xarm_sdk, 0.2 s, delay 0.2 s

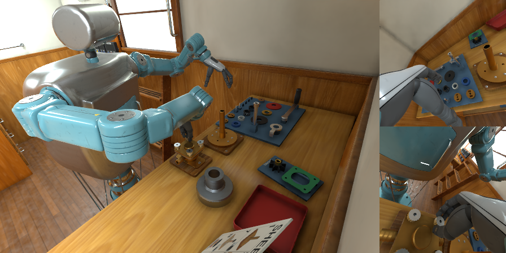R 377 51 941, 0 0 -100, -68 73 0, 21, tips 15 26 124, 24 60 125, 6 62 125. L 441 356 1041, 0 0 -100, -100 0 0, 96, tips 15 12 123, 21 -106 124, 4 -106 125. Base. Camera 630 -548 1397, -31 78 -54, 95 31 -9
right.set_servo_cartesian([377.2, 51.0, 940.7, -179.7, 0.0, -136.8])
right.set_gripper_position(182)
right.move_thumb(14.7, 25.6, 124.1)
right.move_index(24.3, 60.3, 125.5)
right.move_middle(5.9, 62.1, 125.4)
left.set_servo_cartesian([440.6, 356.2, 1041.5, -179.9, 0.0, -90.1])
left.set_gripper_position(850)
left.move_thumb(15.2, 12.0, 123.1)
left.move_index(21.2, -105.7, 124.2)
left.move_middle(4.1, -106.2, 125.3)
base.move(0.0, 0.0, 0.0)

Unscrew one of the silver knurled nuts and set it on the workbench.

right.set_servo_cartesian([377.5, 50.2, 940.0, -179.9, 0.2, -93.0])
right.set_gripper_position(11)
right.move_thumb(17.2, 49.2, 117.0)
right.move_index(22.1, 49.5, 120.8)
right.move_middle(5.9, 50.2, 120.4)
left.set_servo_cartesian([440.8, 356.3, 1041.3, -179.9, 0.0, -90.1])
base.move(0.2, 0.1, 0.0)
